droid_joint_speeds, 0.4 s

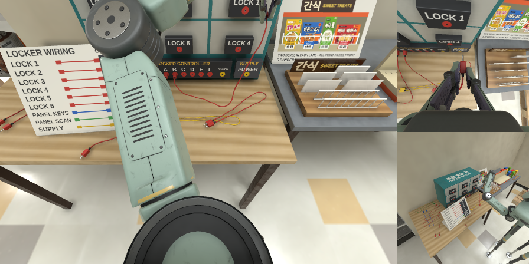R joints -26 113 68 81 -92 -94 -58, 815 -196 355, 44 -14 -89, -4 -99 14, 12. Torso joints 605. Base. Head 0 53. Camera 230 0 566, 60 0 -80, 0 -100 0

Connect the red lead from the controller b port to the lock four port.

[0.01, -0.03, 0.02, -0.01, 0.01, 0.00, 0.01, 1.00, 0.000, 0.000, 0.000, 0.000, 0.00, 0.00]
